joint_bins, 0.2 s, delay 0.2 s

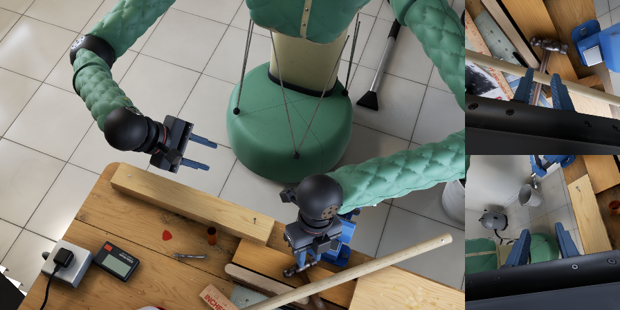R joints 72 24 -49 86 -67 97 -12, 795 15 219, -38 65 -66, 87 -1 -50, 41. L joints 89 46 -79 92 -102 95 -89, 897 298 125, 20 8 -98, -72 69 -9, 29. Torso joints 497. Camera 1375 327 1300, -48 -21 -85, -39 92 -1

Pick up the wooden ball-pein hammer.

128 128 128 128 128 128 128 94 129 126 126 127 124 131 129 67 128
